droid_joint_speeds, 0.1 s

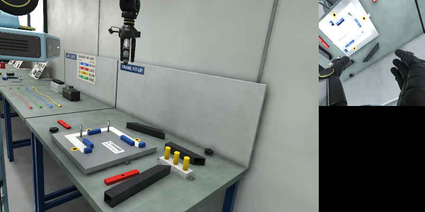R joints -28 26 17 117 -9 36 -27, 488 393 435, 1 5 -100, 23 97 5, 125, tips 0 -77 176, 30 72 178, 0 72 178, -30 71 178. Torso joints 821. Camera 277 -773 481, 34 91 -24, 94 -32 10

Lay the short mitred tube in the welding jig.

[0.20, 0.21, -0.19, 0.09, 0.00, -0.33, 0.04, 0.28, 0.000, 0.019, -0.001, 0.000, -0.030, -0.001, 0.000, -0.030, -0.001, 0.000, -0.043, -0.002, 0.000]
